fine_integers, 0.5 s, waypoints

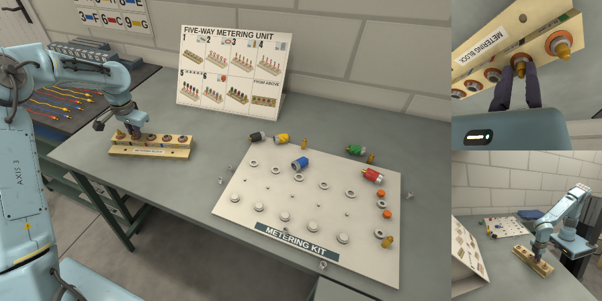R 565 269 64, 0 2 -100, 1 100 2, 20. Base. Camera 118 -313 599, 63 33 -70, 42 -91 -5
56516,26911,6383,115,31413,319,2009,0,0,0

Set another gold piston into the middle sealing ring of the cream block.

56498,26951,7679,109,31413,312,2010,5,48,-1
